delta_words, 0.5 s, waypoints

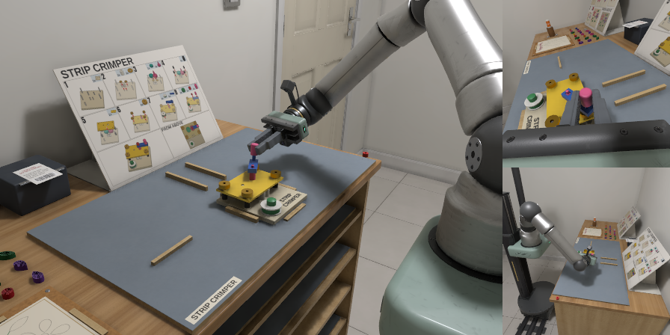R 18 387 931, -71 31 -63, -64 7 76, 17. Base. Camera 486, 1 43 90, 100 -1 0

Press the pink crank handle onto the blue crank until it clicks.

R left 1 down 2 near 1 tipaway 1 tipright 1 close 17
